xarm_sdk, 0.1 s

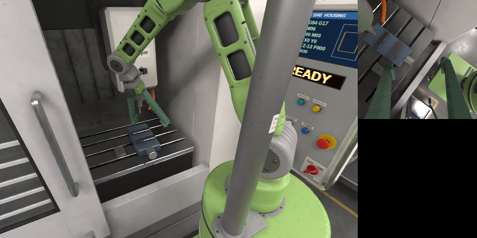R 559 157 1139, 14 -29 -95, -71 -70 11, 140. Camera -162 378 1596, 76 -39 -51, -46 -89 0
arm.set_servo_cartesian([558.8, 156.6, 1139.2, 173.2, -17.6, -43.5])
arm.set_gripper_position(850)

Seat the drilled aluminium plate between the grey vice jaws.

arm.set_servo_cartesian([584.0, 188.3, 1102.0, 174.8, -20.6, -50.5])
